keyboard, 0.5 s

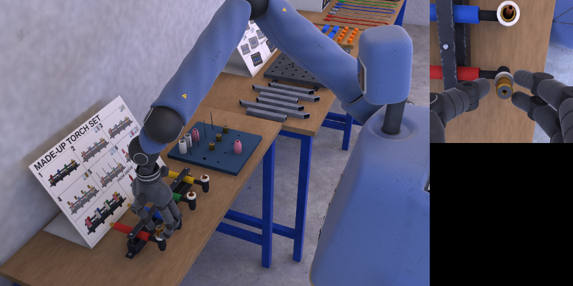R -203 910 893, 0 100 1, 89 0 -45, 27, tips 0 -25 176, 15 24 178, -15 24 178. Base. Camera 998, -3 58 81, 100 5 0

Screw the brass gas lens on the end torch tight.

> f1 s4 q56
